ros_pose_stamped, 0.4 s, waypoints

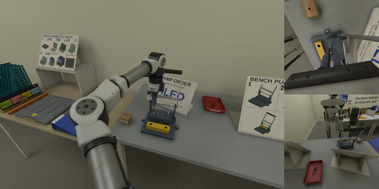R 774 236 138, -1 0 -100, 99 16 0, 10. Camera 250 41 514, 77 39 -51, 45 -89 0
pose: {position: {x: 0.7740, y: 0.2356, z: 0.1383}, orientation: {x: -0.649, y: -0.761, z: 0.001, w: 0.003}}
gripper: {position: 0.0104}

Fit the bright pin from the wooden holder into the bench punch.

pose: {position: {x: 0.7748, y: 0.2339, z: 0.1353}, orientation: {x: -0.649, y: -0.761, z: 0.001, w: 0.001}}
gripper: {position: 0.0004}
